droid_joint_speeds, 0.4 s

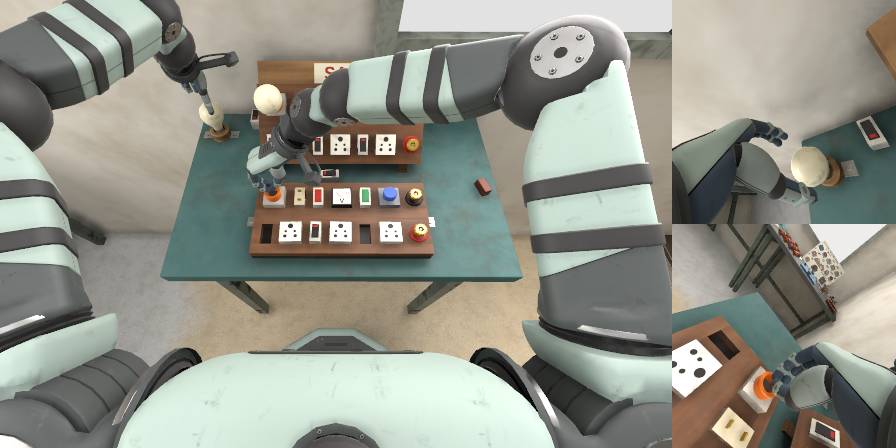R joints 116 1 56 88 17 -22 -76, 451 131 81, 1 0 -100, 0 100 0, 0, tips 14 38 100, 19 47 103, 5 49 102, -8 34 54. L joints 113 27 56 64 62 5 -23, 665 297 117, 0 0 -100, -87 -49 0, 70, tips 12 2 105, 20 -80 106, 5 -80 105, -8 -34 55. Torso joints 657. Base. Head 0 63. Camera 119 1 570, 45 0 -89, 0 -100 0

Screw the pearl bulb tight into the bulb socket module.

[-0.04, -0.01, -0.03, -0.02, -0.02, 0.01, -0.02, 0.80, -0.004, -0.032, 0.013, 0.003, 0.015, 0.005, 0.002, 0.014, 0.008, 0.000, 0.000, 0.003, 0.00, 0.00, 0.00, -0.01, 0.00, 0.00, 0.00, 0.14, 0.000, 0.000, 0.000, 0.000, 0.000, 0.000, 0.000, 0.000, 0.000, 0.000, 0.000, 0.000, 0.000, 0.000, 0.000, 0.000, 0.00, 0.00]
